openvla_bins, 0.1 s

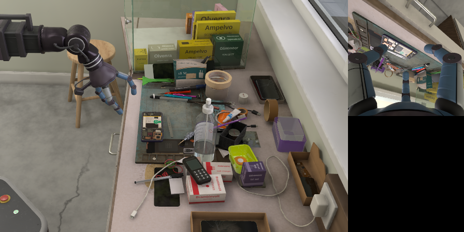R -176 -49 1321, 43 71 56, -5 -60 80, 88, tips 0 -52 146, 45 26 147, -45 25 147. Camera 865, 4 -80 -60

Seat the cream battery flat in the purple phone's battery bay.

128 128 128 128 128 128 158 128 128 128 128 128 128 128 128 128
